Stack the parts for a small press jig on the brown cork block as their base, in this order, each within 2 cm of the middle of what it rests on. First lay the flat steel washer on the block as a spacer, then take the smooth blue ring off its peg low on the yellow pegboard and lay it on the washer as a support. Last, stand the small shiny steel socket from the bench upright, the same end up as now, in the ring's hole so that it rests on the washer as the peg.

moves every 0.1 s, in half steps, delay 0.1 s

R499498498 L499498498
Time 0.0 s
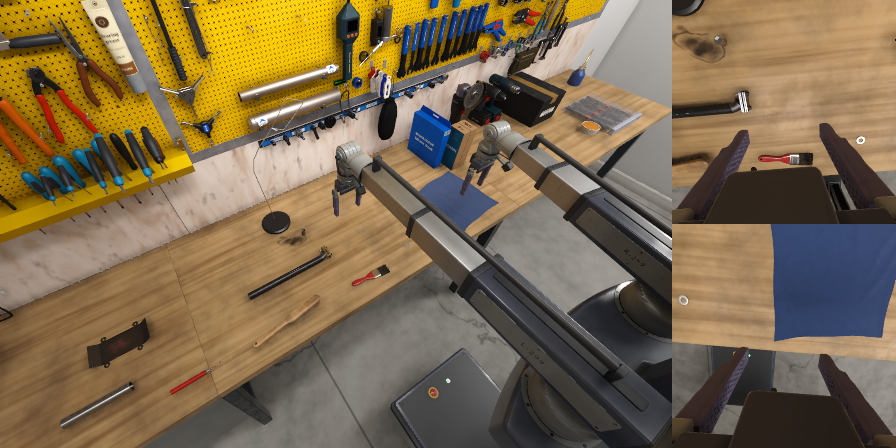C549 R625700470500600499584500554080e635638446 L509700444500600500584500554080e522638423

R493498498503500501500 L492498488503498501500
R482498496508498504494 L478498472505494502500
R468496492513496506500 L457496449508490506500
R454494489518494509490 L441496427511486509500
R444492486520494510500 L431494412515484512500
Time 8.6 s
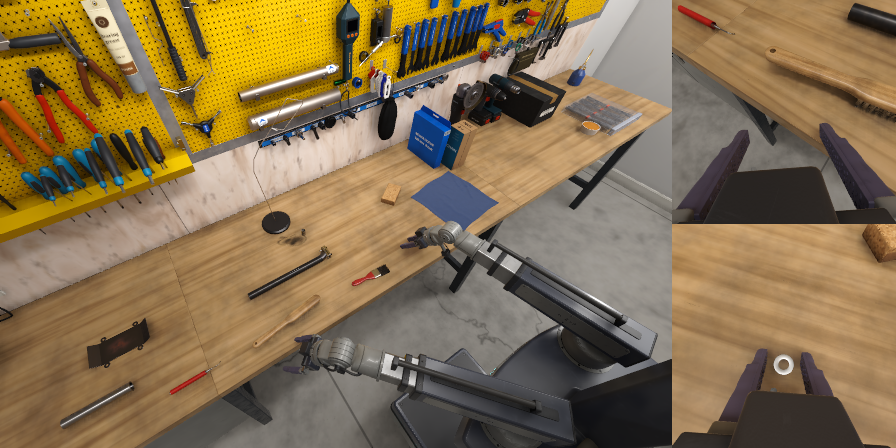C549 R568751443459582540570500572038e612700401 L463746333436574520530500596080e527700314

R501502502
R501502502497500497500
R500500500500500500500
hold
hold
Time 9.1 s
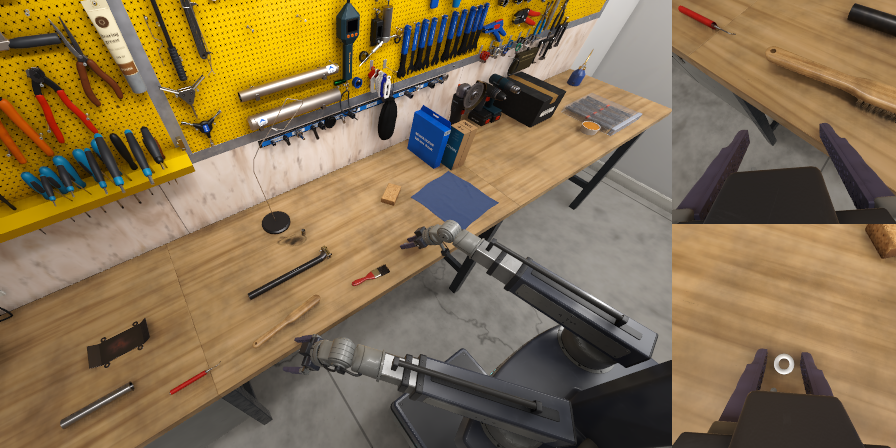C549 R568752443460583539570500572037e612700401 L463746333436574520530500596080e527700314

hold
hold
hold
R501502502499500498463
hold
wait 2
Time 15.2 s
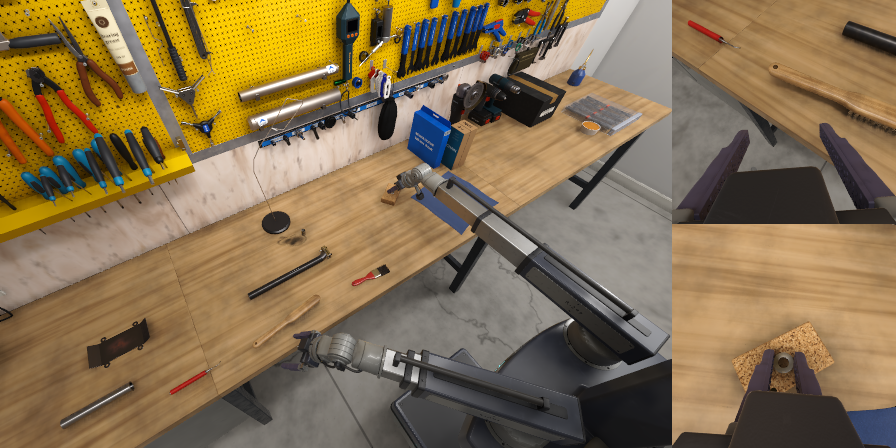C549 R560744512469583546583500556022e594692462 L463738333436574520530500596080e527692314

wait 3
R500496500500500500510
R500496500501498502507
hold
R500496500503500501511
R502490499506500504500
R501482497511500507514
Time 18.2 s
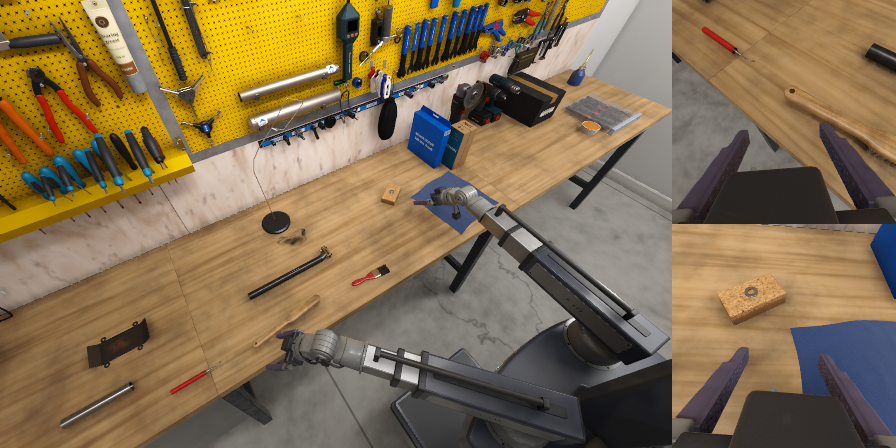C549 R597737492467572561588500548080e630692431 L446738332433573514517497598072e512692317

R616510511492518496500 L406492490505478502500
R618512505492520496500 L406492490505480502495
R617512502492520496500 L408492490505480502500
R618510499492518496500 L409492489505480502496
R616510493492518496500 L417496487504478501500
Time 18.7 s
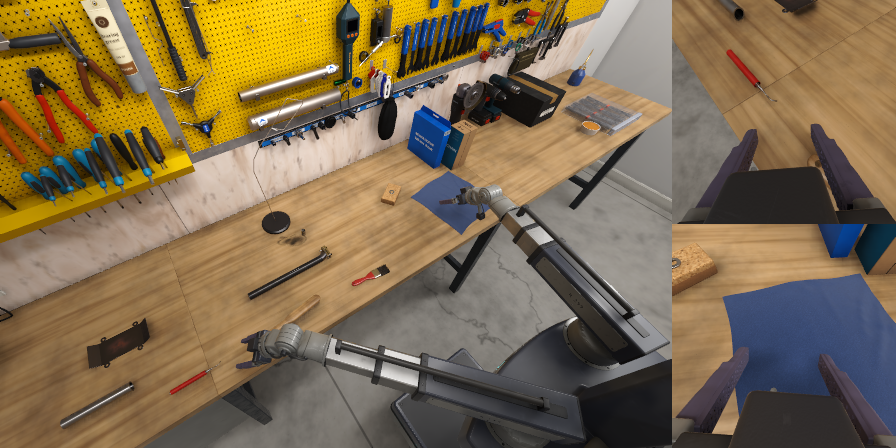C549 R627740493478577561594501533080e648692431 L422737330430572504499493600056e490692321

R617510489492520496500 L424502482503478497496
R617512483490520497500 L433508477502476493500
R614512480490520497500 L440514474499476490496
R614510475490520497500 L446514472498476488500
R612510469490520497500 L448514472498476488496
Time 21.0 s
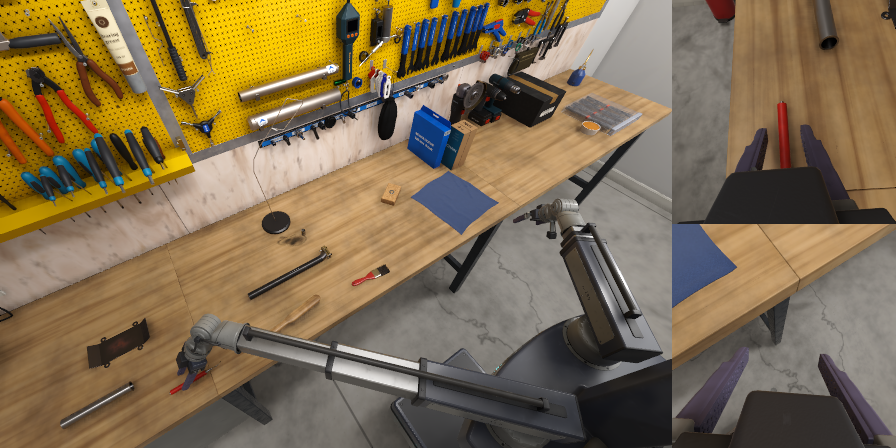C549 R697748468506588547599500488080e690692414 L385744313452582468444500583037e439692328

R500538500e498540501 L500538500e498540501
R500528500e500528500 L500526500e498528501
hold
hold
hold
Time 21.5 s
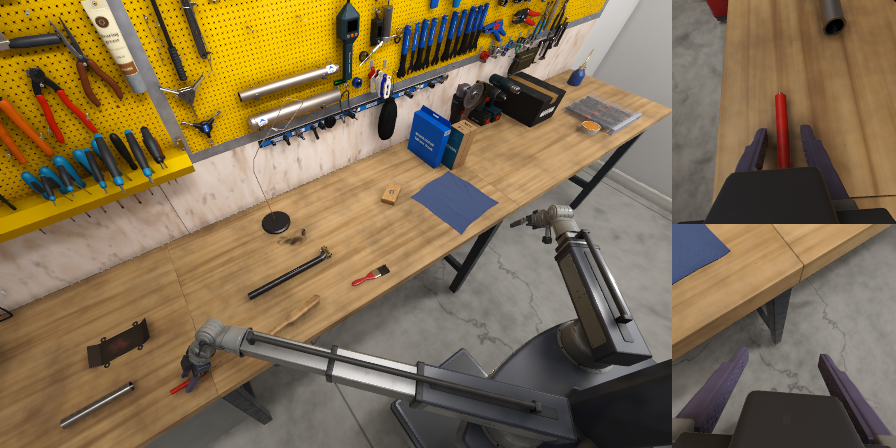C549 R697755468506588547599500488080e690700414 L385751313452582468444500583037e440700327

hold
L502498499500500500487
L503500497499500498463
hold
hold
L502498499
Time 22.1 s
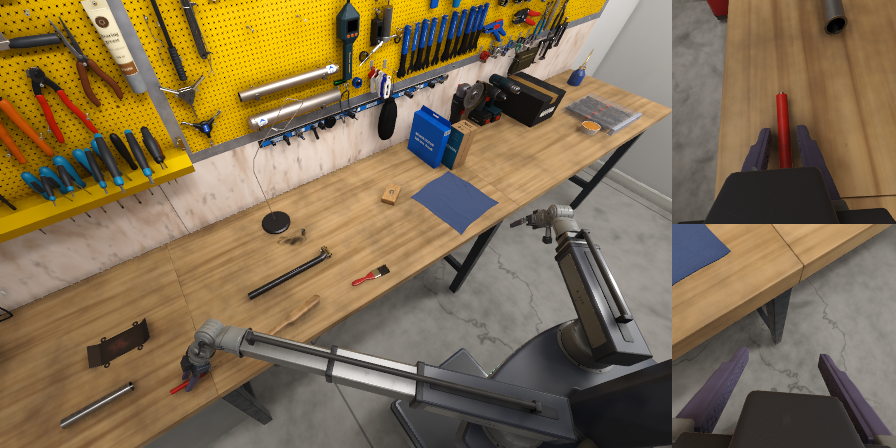C549 R697755468506588547599500488080e691700414 L385751313453582468445500583019e439700327

hold
hold
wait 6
R500494500 L500494500
R500482500e500482500 L500480500e502482499
R502464499e500466500 L500462500e502466499
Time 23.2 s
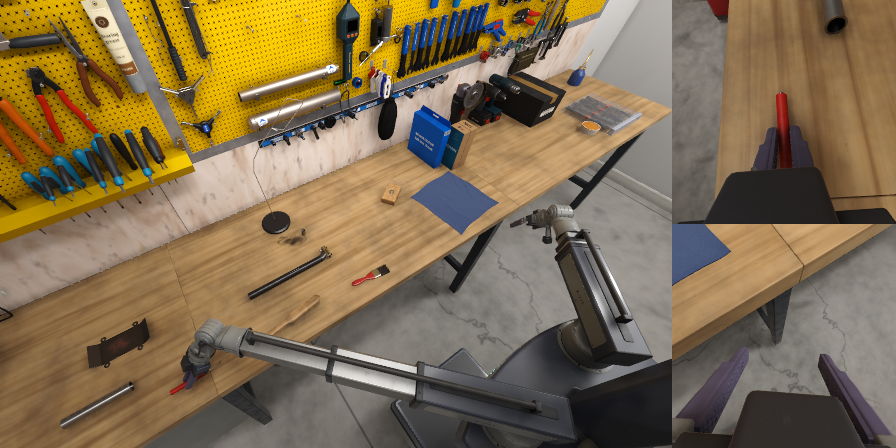C549 R697754468506588547599500488080e690698413 L385751313453582468444501583013e439698327

R502450499e499454498 L502448499e504454501
R502442499e499452496 L502440499e507452502
R500444500e499452496 L503442501e505452502
R501452502e499452503 L501450502502500499500e500452500
R501466502e500464506 L500466500e497464497
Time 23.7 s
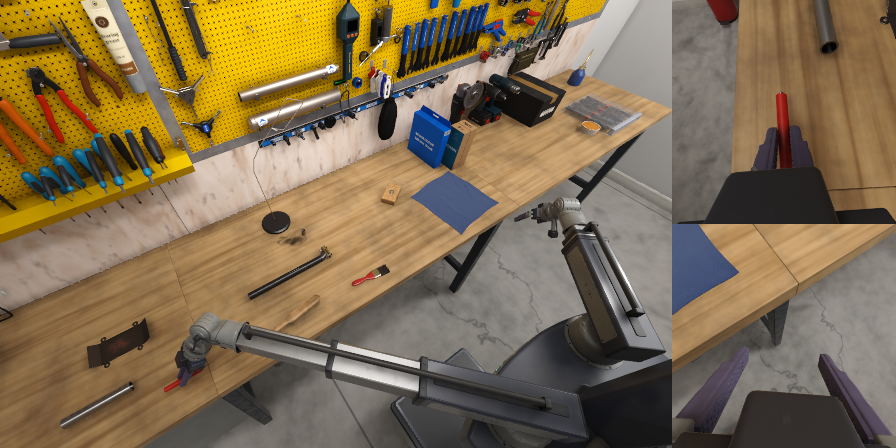C549 R697744468506588548599500488080e690689413 L385740313452581467444501583013e440689328

hold
hold
hold
hold
hold
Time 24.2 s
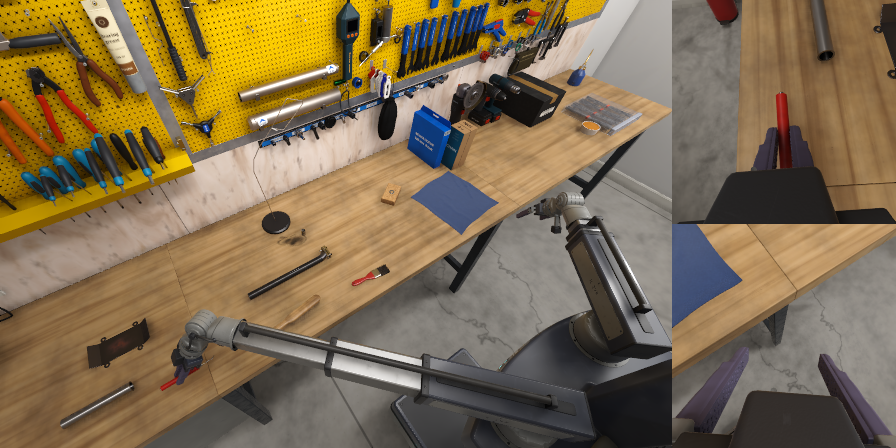C549 R697739468506588547599500488080e690684414 L385736313453582468444500583013e439684327

L517496517
L534496537
L558496556500498500500
L572496568500496500500
L581496575
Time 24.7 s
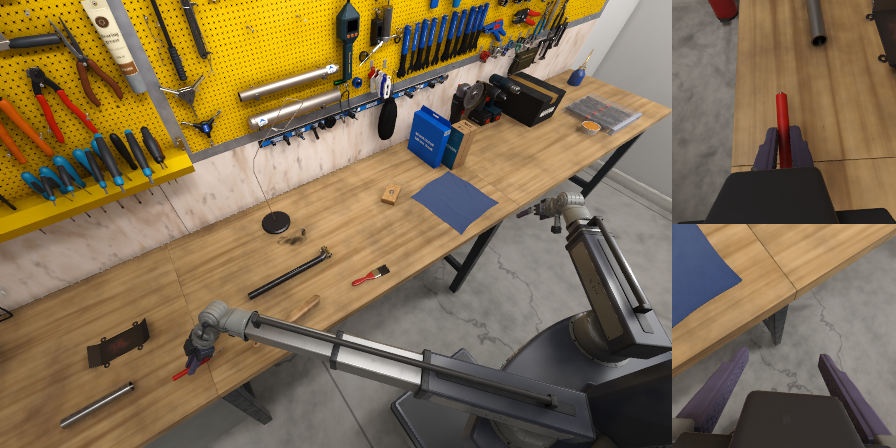C549 R697739468506588547599500488080e690684414 L396736323453582467443500582013e449684336

L584498577500498500500
L584498577500496500500
L579498576
L582500577
L584498577499498498500
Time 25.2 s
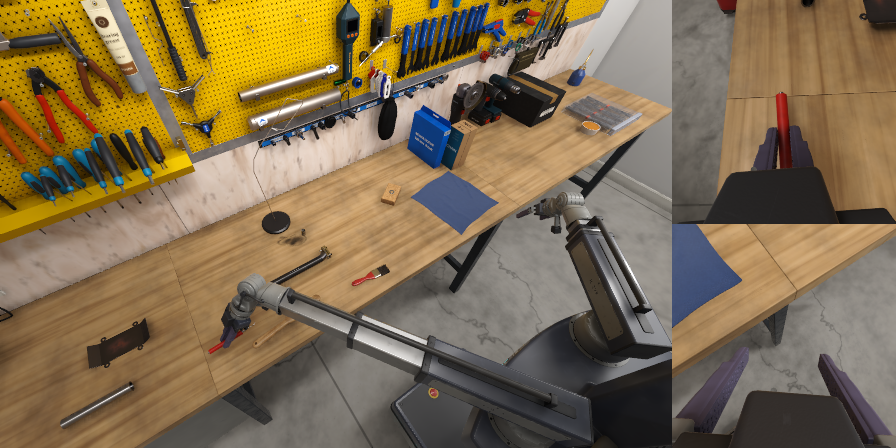C549 R697739468506588547599500488080e690684414 L415736340453582466442500581013e465684349

L581498575499496498500
L580500578502496499500
L579500576502496499500
L583498575
L581498575500498500500
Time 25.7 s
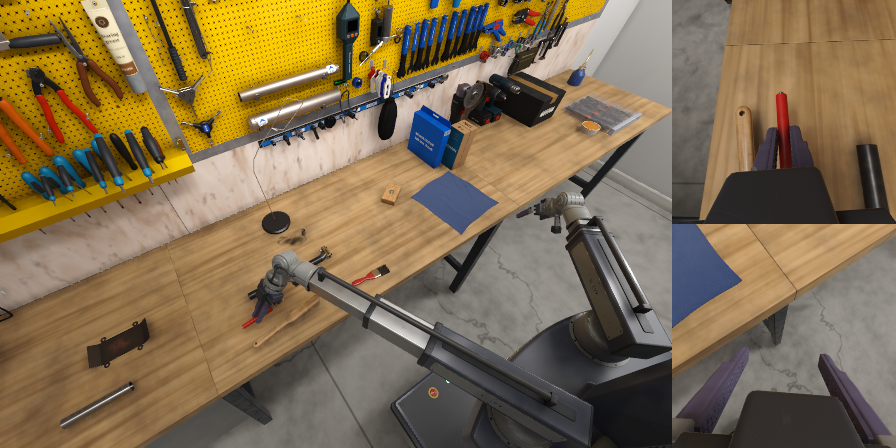C549 R697739468506588547599500488080e690684414 L438736361455582465439500579013e488684369

L581498575500498500500
L581500575500496500500
L582500577
L579500576500498500500
L581500575499496498500
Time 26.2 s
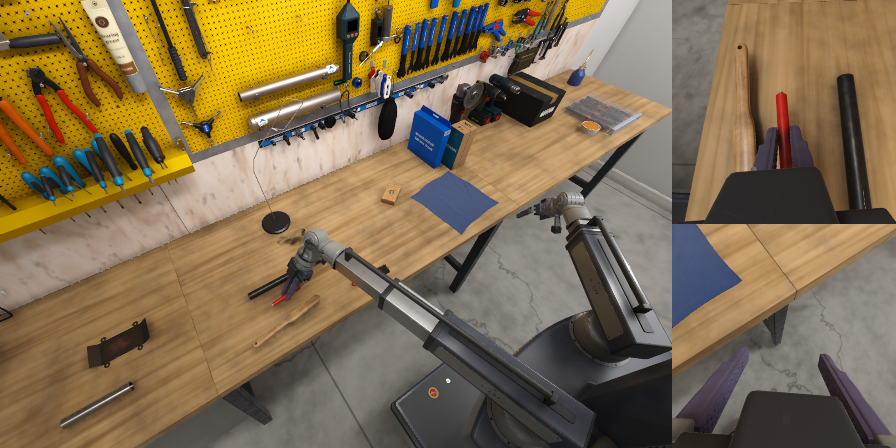C549 R697740468506588547599500488080e690684414 L460735381455582464437500578013e506684386

L581500575
L580500578502498499500
L581498575502498499500
L581498574500496500500
L581498575
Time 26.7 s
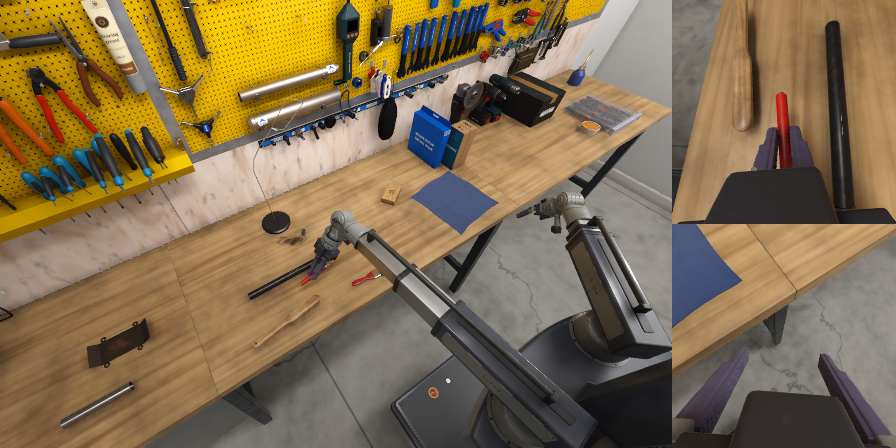C549 R697740468506588547599500488080e690684414 L479736398456582463435500576013e520684399

L579500576500496500500
L582500577
L581500574
L581500574502498499500
L581500574501496497500
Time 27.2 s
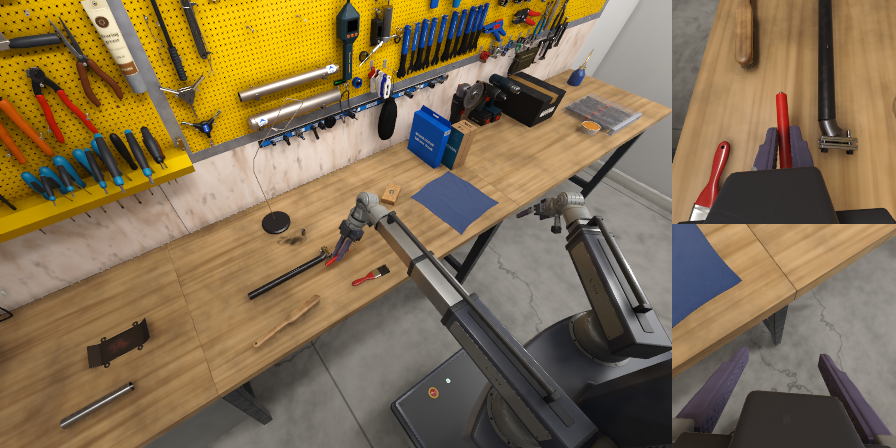C549 R697740468506588547599500488080e690684414 L502736419457582462433500575013e540684420

L582500577499496498500
L580498578
L581498575500498500500
L581498574500496500500
R499498498 L581498574
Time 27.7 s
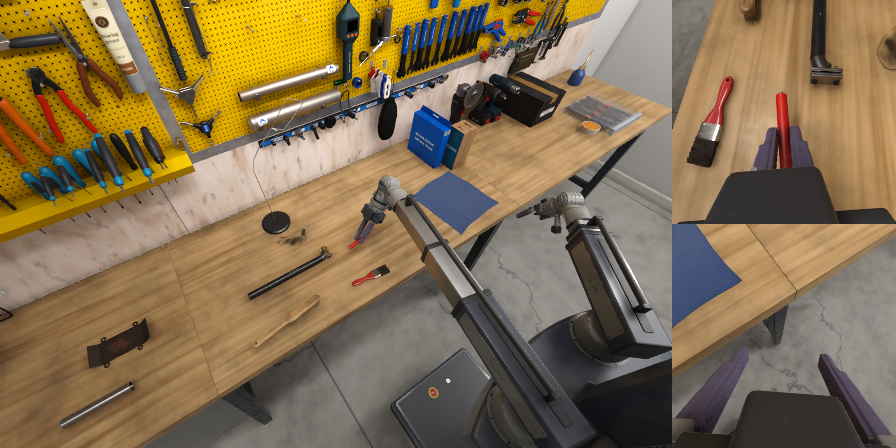C549 R697740468506588547599500488080e690684414 L524735438458582460431500573013e558684439

L577500575502496499500
L572500568
L565498558
L550498542500498500500
L535498528
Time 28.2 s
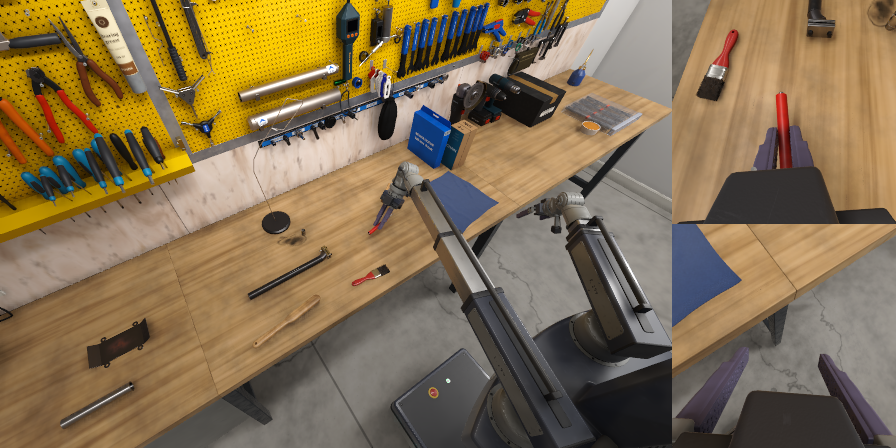C549 R697740468506588547599500488080e690684414 L540736453459582460430500571013e570684453

L517498513
hold
hold
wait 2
L498500501
R499508498e501510502 L500508500e498510501
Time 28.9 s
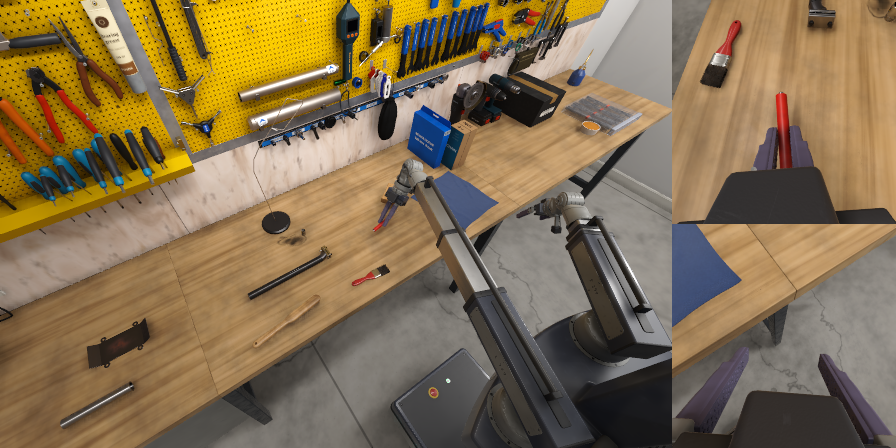C549 R697740468506588547599500488080e690684414 L544736456459582460429500571013e574684457

R499524498e500526500 L499524498e500526500
R499542498e501540504 L499542498e499540498
R500552500e500546506 L499552498e497546497
R500554500e500548506 L500554500e497548497
R499546498e500546500 L499546498e500546500
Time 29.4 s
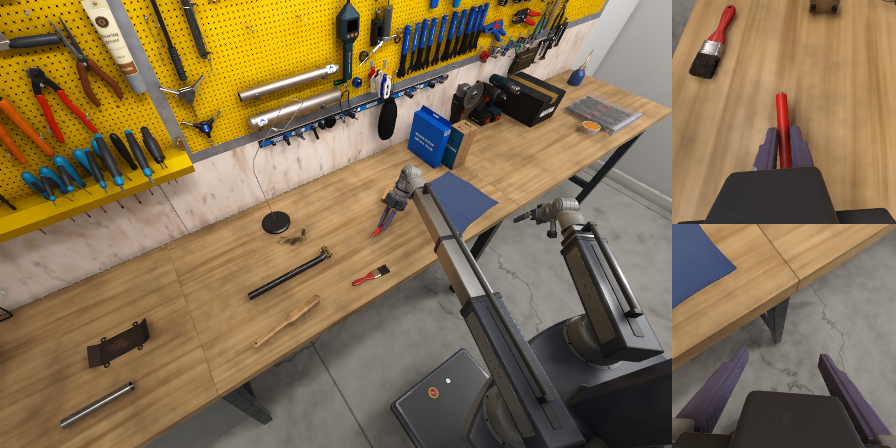C549 R697748468506589546599500488080e691691414 L544744456460582460429500571013e574691457

R499532498e499536496 L499532498e501536504
hold
hold
hold
hold
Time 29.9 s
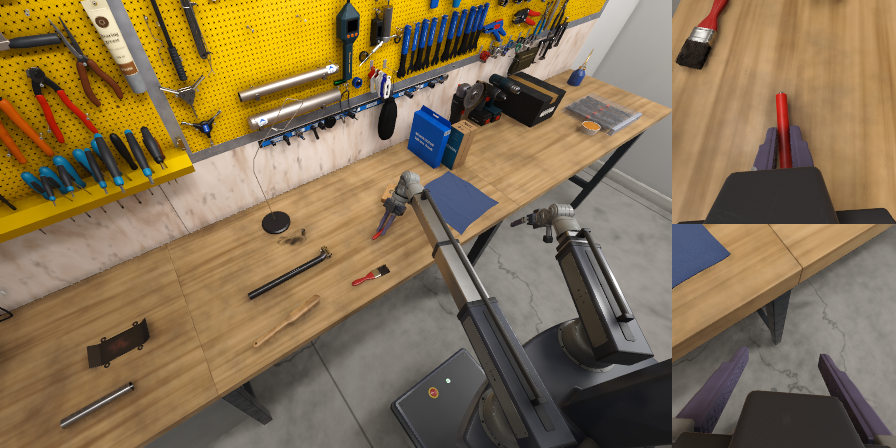C549 R697754468506588547599500488080e691699414 L544750456459582459429500571013e574699457

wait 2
R499500498 L498500501
R499502498 L498502501
R499504498 L499504498
R499506498 L499506498
R499506498 L499506498
R499504498 L499504498
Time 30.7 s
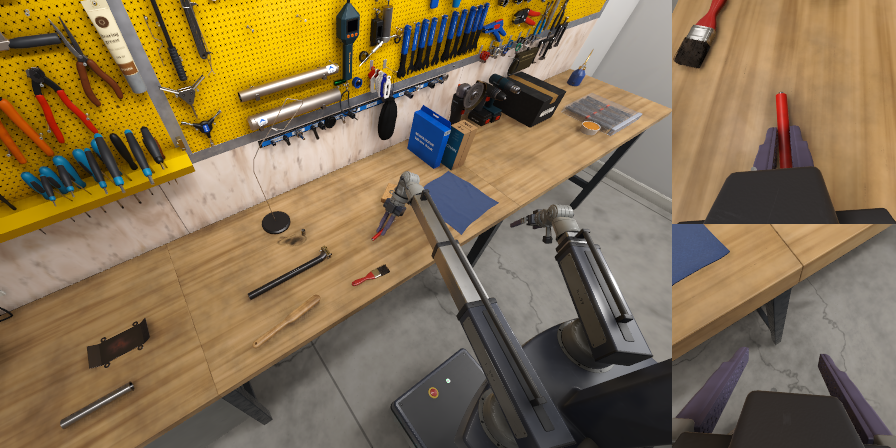C549 R698755468506588547599500488080e691700413 L544751456459582459429500571013e574700457

R498496501 L499498498
R498496501
hold
hold
hold
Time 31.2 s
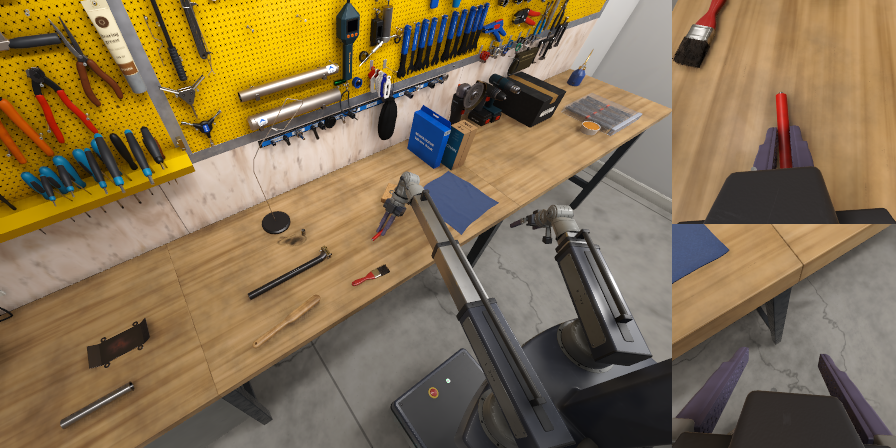C549 R698755468506588547599500488080e691700414 L544751456459582459429500571013e574700457

L498498501500500500519
hold
L499498498
hold
hold
hold
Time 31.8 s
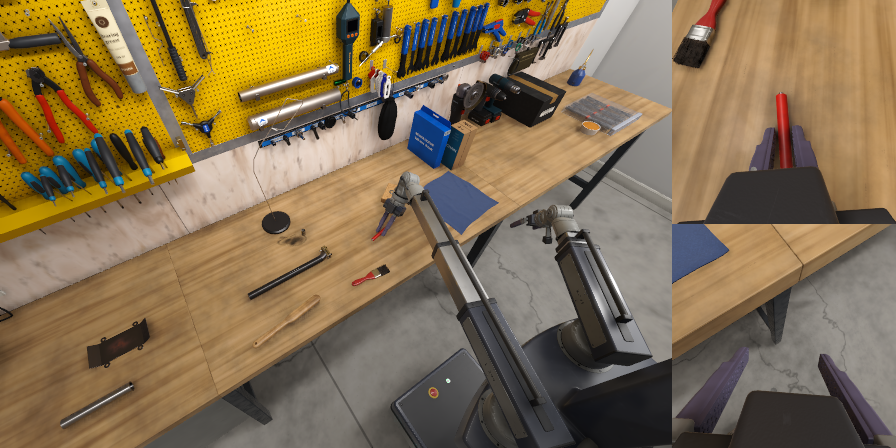C549 R698755468506588547599500488080e691700413 L544751456459582459429500571027e574700457

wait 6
L497498499
L497500497
hold
hold
hold
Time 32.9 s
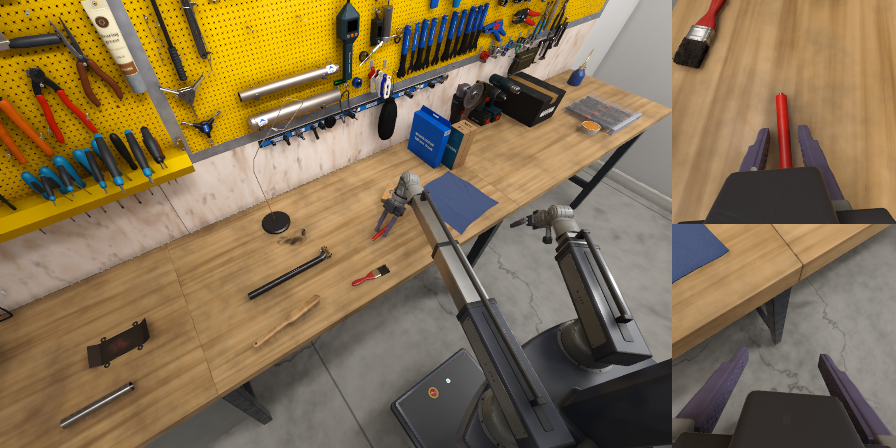C549 R698755468506588547599500488080e691700413 L543751456459582459429500571032e574700457

R497496499 L499496498
R497486499e500488500 L499486498e499488498
R500468500e500470500 L499470498e499470498
R500450500e501458497 L499452498e503458501
R499440498e500452494 L499440498e503452503
R499438498e499452492 L499438498e504452505
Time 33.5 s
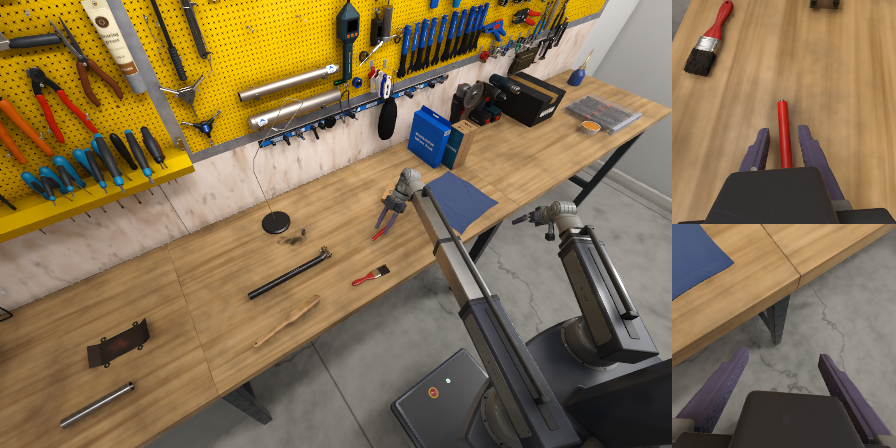C549 R697748468506588548599500488080e690692413 L543743456459581459429500571032e574692457

R499440498e500452494 L499442498e503452503
R499446498e500454500 L499448498e500454500
R499458498e501456508 L499458498e496456495
R499474498e500472506 Le497472497
Re501494504
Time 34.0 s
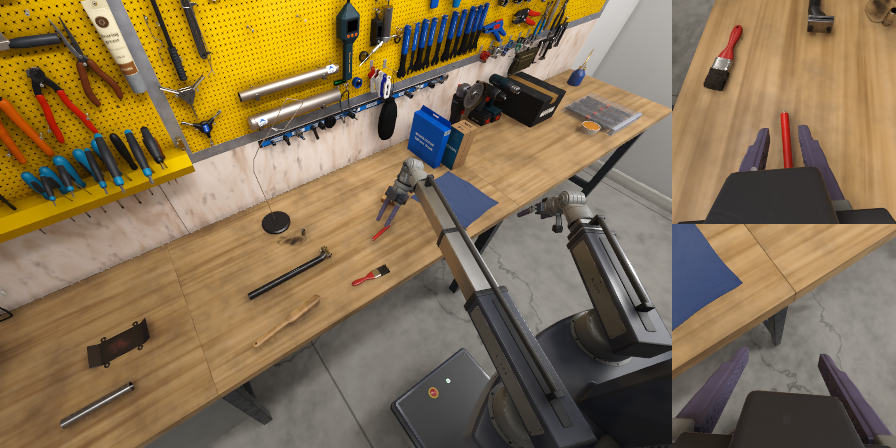C549 R697737468506588547599500488080e690681413 L543733456459582459429500571032e574681456

hold
hold
hold
L499506496502500493500
L499514492505500483500
L502524487508500474500
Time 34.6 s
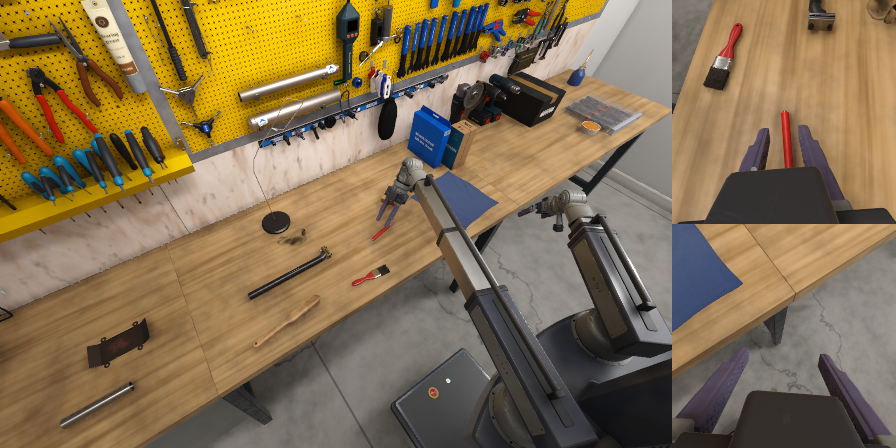C549 R698737468506588547599500488080e691682413 L543734455463584460429502571032e572682455

L503528484512500466500
L505528483515500463500
L508524487515500463503
L511518490517500464500
L512514492517498464500
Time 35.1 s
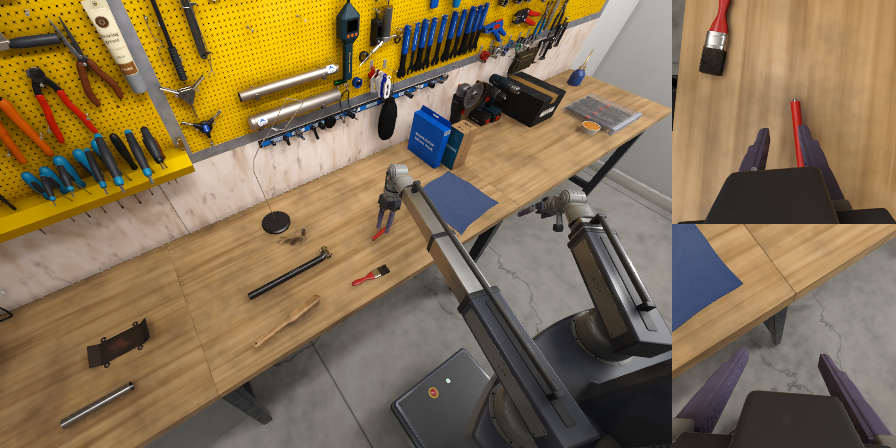C549 R697737468506588547599500488080e691682413 L545741452488594469432515572032e561682448

L512510492520498466500
L511506494520498466500
L511500496520498467500
L513494500523498469500
L511490500523498469500
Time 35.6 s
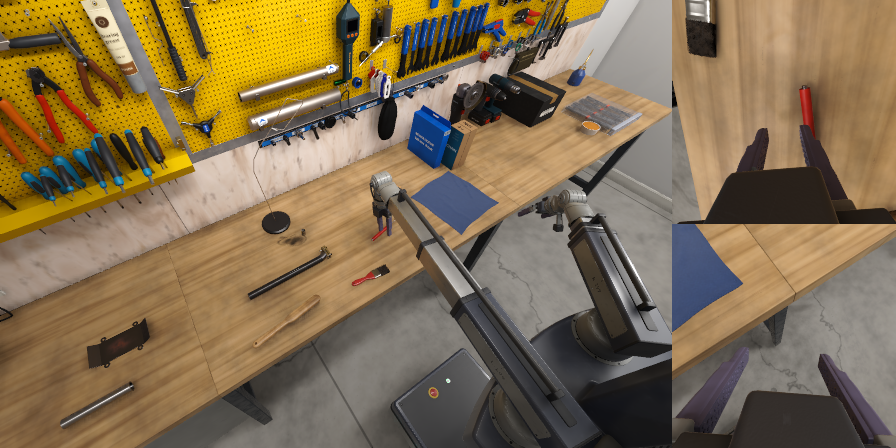C549 R697737468506588547599500488080e691681413 L548742451520597488437522574035e546681436

L509484501525498468503
L510478503526496470500
L508474504526494472500
L506468504526494472500
L501464504527496474500
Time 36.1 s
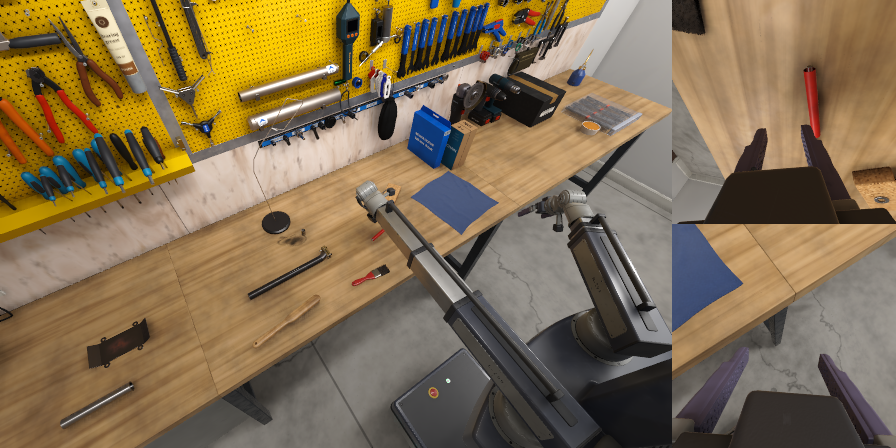C549 R697737468506588547599500488080e691682413 L551737452545589510440522577038e534682424

L499460504529494473500
L498454505529494475500
L494450502529492475500
R500498500 L491446503529492475503
L488444502530492477500
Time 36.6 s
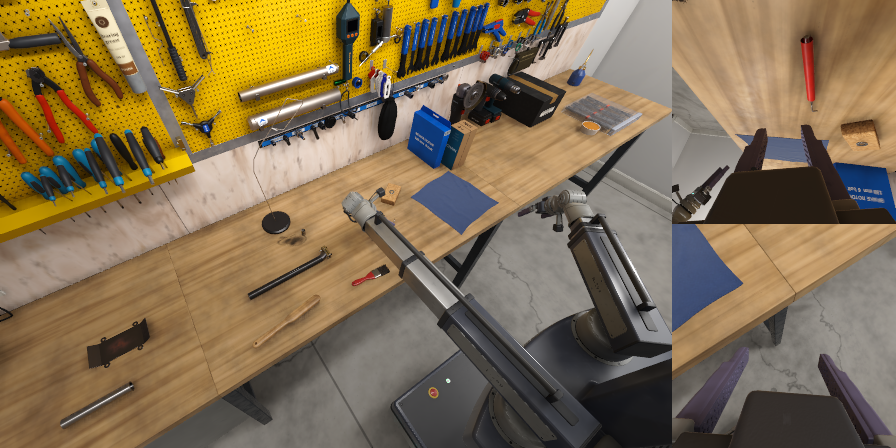C549 R697737468506588547599500488080e691682413 L550726453562571533440516579038e525682412

L485440501531492479500
L482436498531490479500
L477432495531488479500
L475430494531488481500
L472430493531488481500
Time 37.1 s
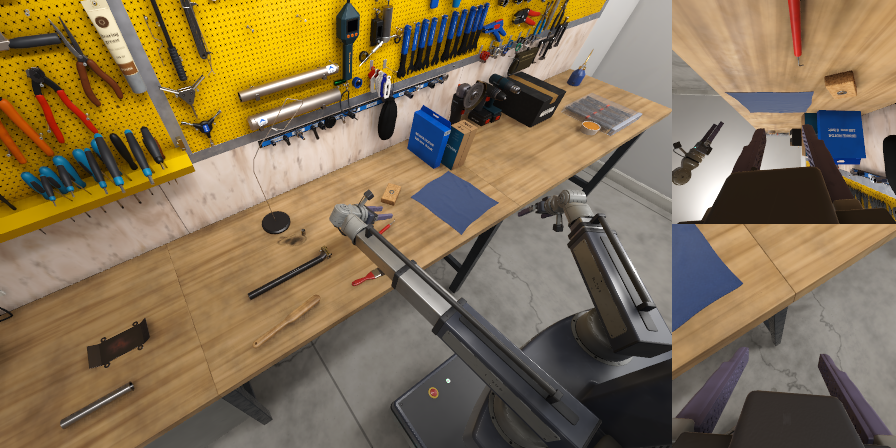C549 R697737468506588547599500488080e691682413 L545710453570546555435507576041e517682399

L471434491530488483500
L473440488526490484500
L478454491519492489500
L485466493514494491500
L492480496
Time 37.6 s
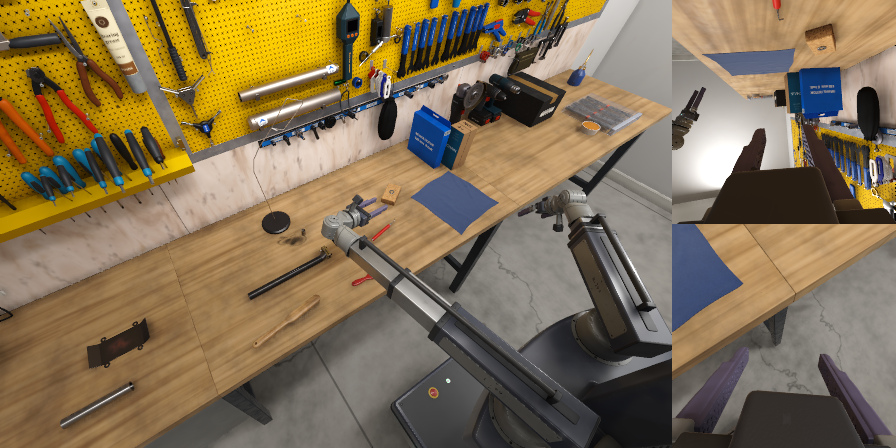C549 R697737468506588547599500488080e691682413 L538698451569525568430500571041e513682390

L497492497
hold
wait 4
L503498501
hold
hold
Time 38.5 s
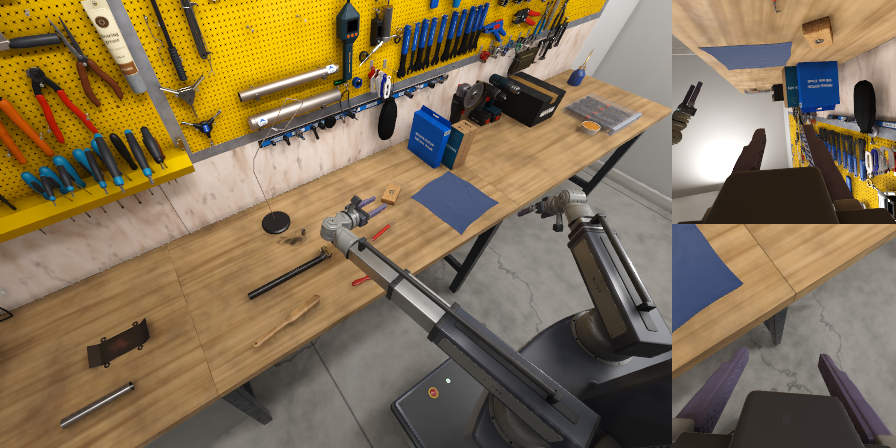C549 R697737468506588547599500488080e691682413 L538697451569524568429500571041e512682390

hold
hold
R500504500 L499504498
R500514500e500516500 L499516498e498516501
R499528498e500530500 L500528500e498530501
R499540498e500540500 L500540500e499540503
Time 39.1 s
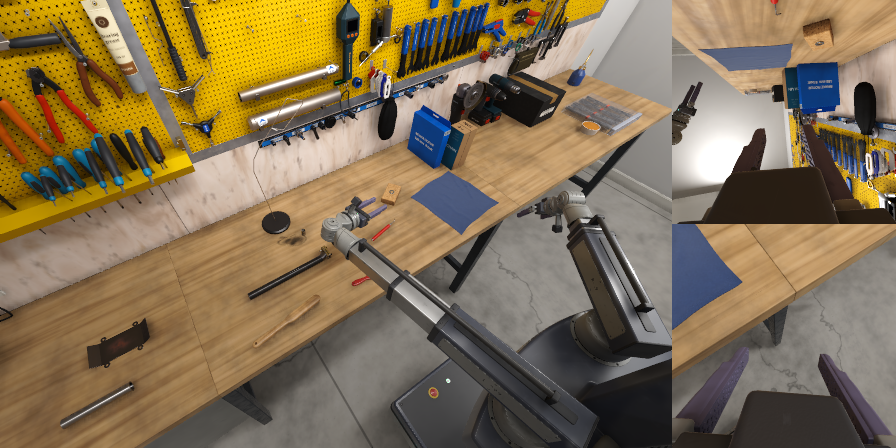C549 R697739468506588547599500488080e691683414 L538699451569524568429500571041e513683390

R500550500e499546504 L500550500e501546502
R500558500e501548510 L500558500e501548502
R500558500e501548508 L500558500e501548502
R499558498e500548506 L499556498e501548502
R499554498e501548502 L499552498e500548500
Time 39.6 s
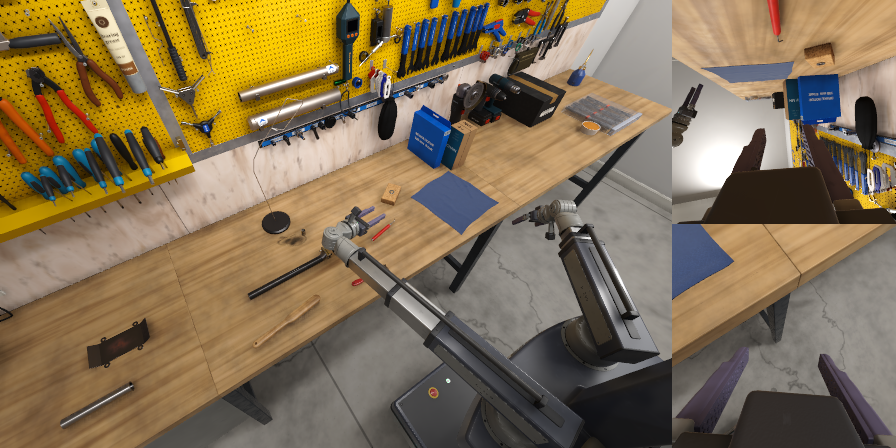C549 R697753468506589545599500488080e691697414 L538713451568526568429500571041e513697390

R500552500e500546500 L499548498e500546500
R500554500e501546502 L500550500e500546500
R500554500e501546502 L500550500e500546500
R499556498e501546502 L500552500e501546502
R499554498e501546502 L499550498e500546500
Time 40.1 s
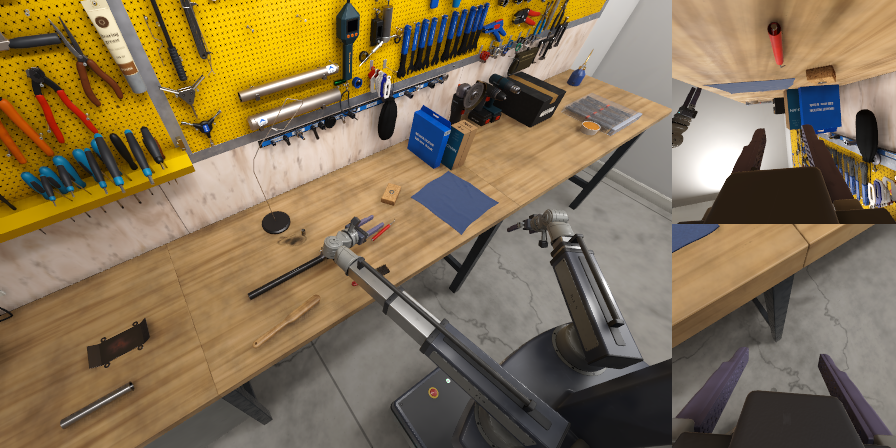C549 R697764468506589545599500488080e691707415 L538725451568526568429500571041e513707390

R500554500e501546502 L499550498e500546500
R500554500e501546502 L500550500e500546500
R500554500e501546502 L500550500e501546502
R499552498e499548498 L500548500e500548500
R500544500e500546494 L499542498e497546499
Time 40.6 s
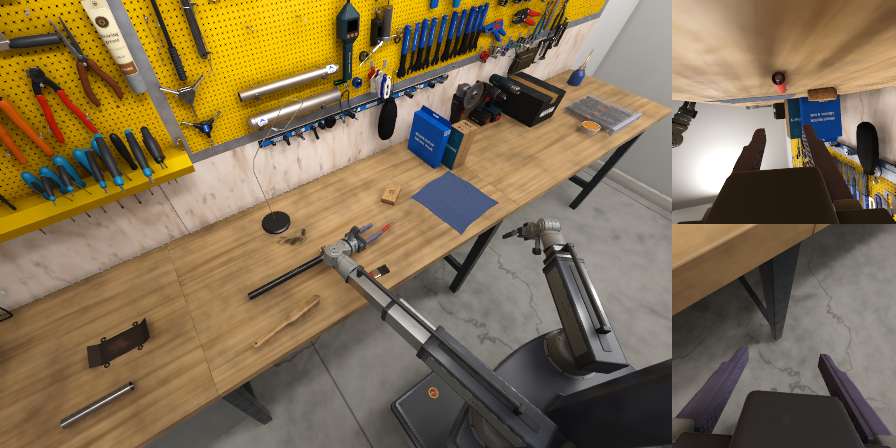C549 R697777468506589545599500488080e691719415 L538737451569526568429500571041e513719390

R500532500e500538494 L499530498e497538499
R500518500e501522496 L500516500e500522500
hold
hold
hold
L506524504491500510500
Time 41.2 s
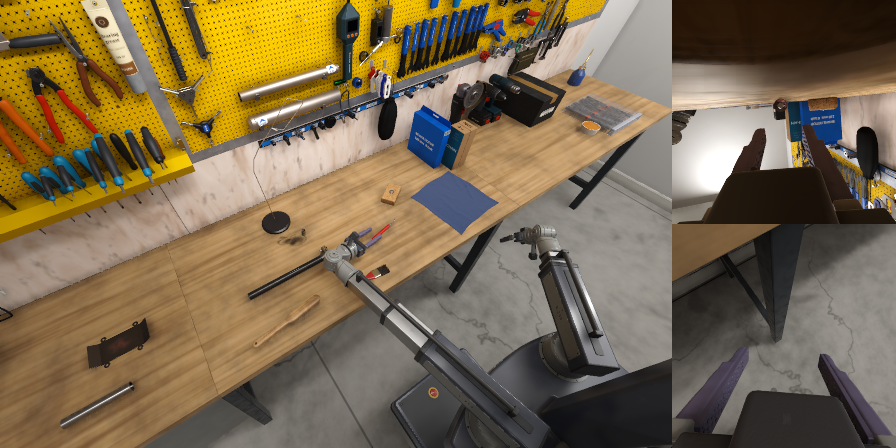C549 R697783468506588547599500488080e690727414 L538743451569524568429500571041e512727390

L512546511484502516500
L511538509488502513500
L503514503494500506500
hold
hold
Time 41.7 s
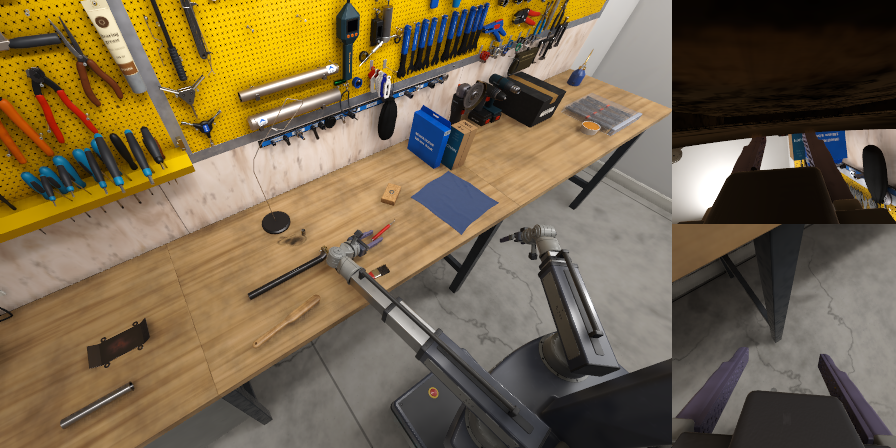C549 R697783468506588547599500488080e690727414 L540749452567535566430500571041e515727393

L500498500500500500500
L500500500
L500504500499500503500
L502506499497500503500
L502504499
L500502500498500501500
L500502500498498501500
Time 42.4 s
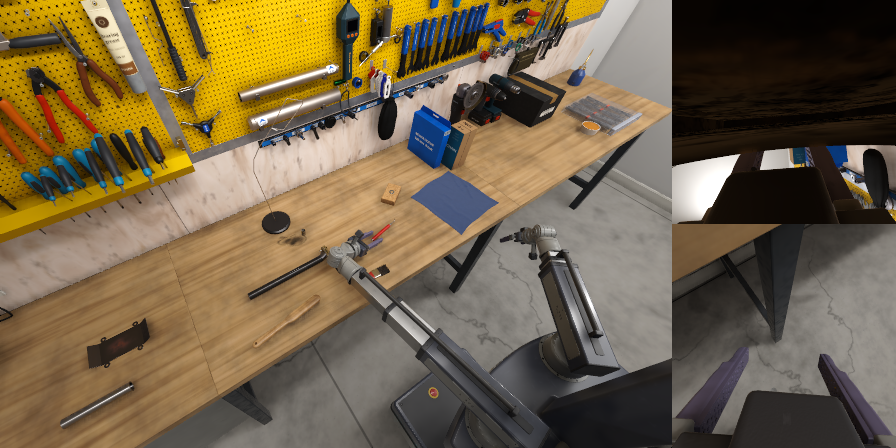C549 R697783468506588547599500488080e690727414 L540750453566537565430500571041e515727393

L500502500
L500500500500500500500
hold
hold
hold
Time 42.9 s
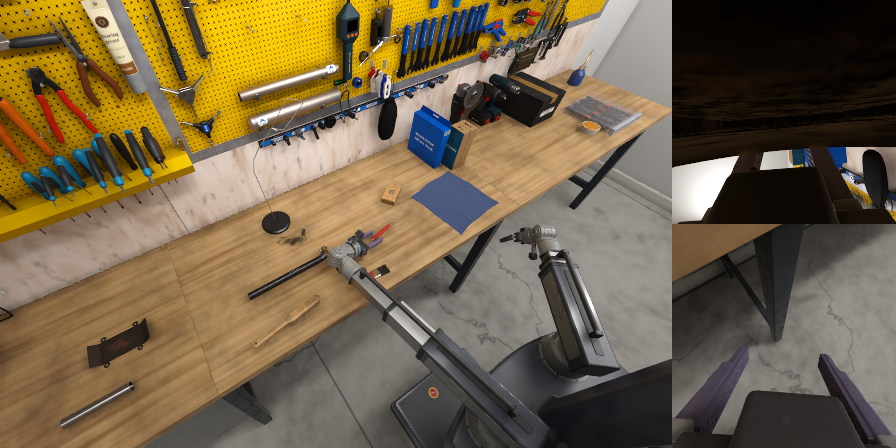C549 R697783468506588547599500488080e690727414 L540750453566537565430500571041e516727393

hold
hold
L499502498498500501460
hold
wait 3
L502502499
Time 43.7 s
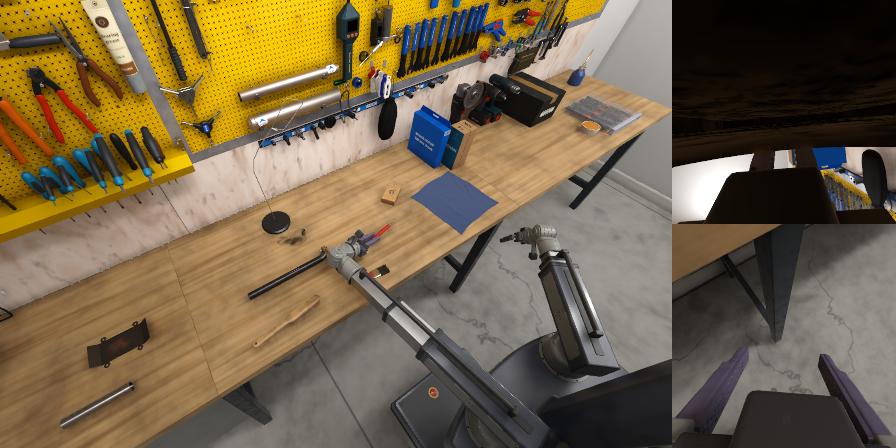C549 R697782468506588547599500488080e690727414 L540750453566537566429500571013e515727393

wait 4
R500498500 L502500499
R500494500 L502496499
R500486500e500488500 L502488499e503488501
R500476500e500478500 L502478499e503478501
R500470500e500472500 L500470500e500472500
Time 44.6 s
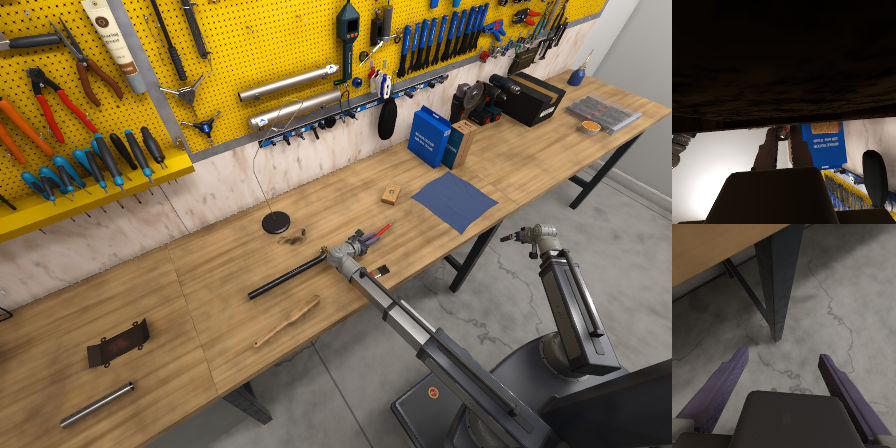C549 R697780468506588547599500488080e691725414 L540749453566538565430500571013e516725393

R500464500e500466500 L499464498e500466500
R499458498e500460500 L499458498e499460498
R499450498e499456496 L499450498e499456498
R500444500e499454496 L500444500e499454498
R500438500e499452492 L500438500e499452498
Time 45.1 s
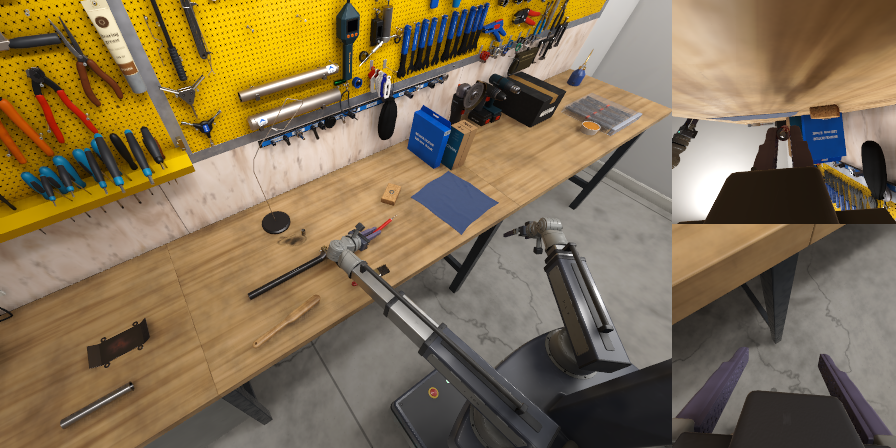C549 R697770468506588547599500488080e690714413 L540738453566537565430500571013e516714393

R500440500e499454492 L500438500e499454498
R499440498e501454496 L499440498e499454498
R500442500e499454496 L499444498499500503500e499454498
R499442498e499454498 L500446500e500454500
R500444500e500454500 L500448500e500454500
